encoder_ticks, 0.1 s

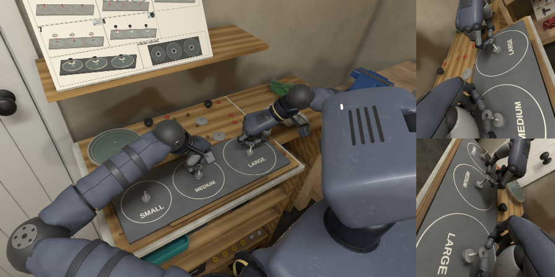R joints 86 68 -76 129 90 -61 -11, 440 -177 75, 19 -8 -98, 36 93 0, 6, tips 18 31 107, 18 60 108, 7 45 63, -11 42 56, -22 41 51. L joints 85 39 -75 119 84 -66 14, 441 23 75, 0 0 -100, -40 92 0, 6, tips 18 -31 107, 18 -61 108, 6 -44 66, -10 -41 59, -22 -41 54. Torso joints 524. Base. Camera 11 306 671, 59 -43 -68, -54 -84 5
3026,2820,1183,3511,3068,1358,1927,6,18,31,107,18,60,108,7,45,63,-11,42,56,-22,41,51,3014,2495,1191,3399,3002,1298,2202,6,18,-31,107,18,-61,108,6,-44,66,-10,-41,59,-22,-41,54,524,0,0,2048

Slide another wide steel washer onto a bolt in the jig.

3021,2824,1181,3515,3065,1362,1926,0,18,36,104,19,54,105,7,44,63,-11,43,56,-21,42,51,3010,2497,1189,3404,2997,1301,2204,0,17,-33,105,19,-56,106,6,-44,66,-10,-41,59,-21,-41,53,524,0,0,2048
